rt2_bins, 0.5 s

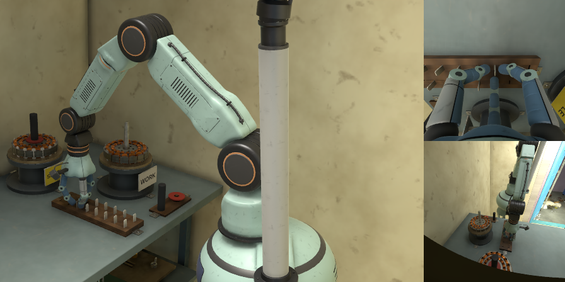R 452 -224 39, 0 0 -100, 55 -84 0, 19, tips 0 -18 146, 15 9 147, -15 9 147. Base. Camera 6 1157 806, 5 -93 -37, -99 -8 7

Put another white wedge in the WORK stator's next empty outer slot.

0 128 128 128 128 128 128 242 128 132 129 123 125 128 132 126 127 128 128 128
